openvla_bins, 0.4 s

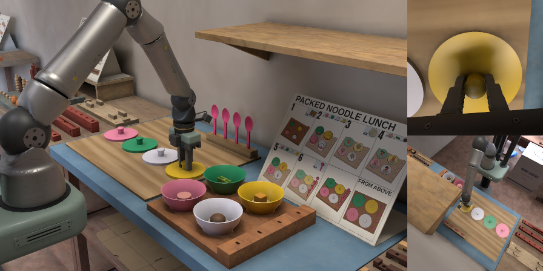R -59 95 1476, 1 93 36, 62 27 -73, 27. Base. Camera 650, -2 -93 -36

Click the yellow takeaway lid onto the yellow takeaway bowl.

135 103 110 128 128 128 0 128 128 128
